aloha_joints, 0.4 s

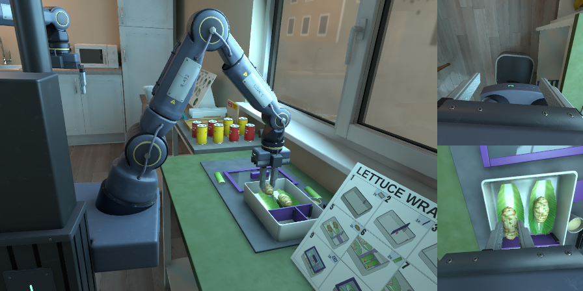R joints 84 8 -1 108 -2 44 -92, 86 -575 102, 0 0 -100, 13 -99 0, 26. L joints -37 13 -2 91 -16 88 37, 368 82 344, 0 0 -100, 0 -100 0, 110. Torso joints 481. Base. Camera -677 -254 530, 92 -18 -35, -18 -98 5
[-0.643, 0.221, -0.027, 1.590, -0.278, 1.540, 0.654, 1.00, 1.466, 0.137, -0.026, 1.891, -0.039, 0.767, -1.597, 0.23, 0.481, 0.000, 0.000, 0.000]

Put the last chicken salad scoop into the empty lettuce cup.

[-0.643, 0.221, -0.028, 1.591, -0.278, 1.539, 0.653, 1.00, 1.538, 0.241, 0.054, 1.912, -0.076, 0.646, -1.595, 0.22, 0.481, 0.000, 0.000, 0.000]
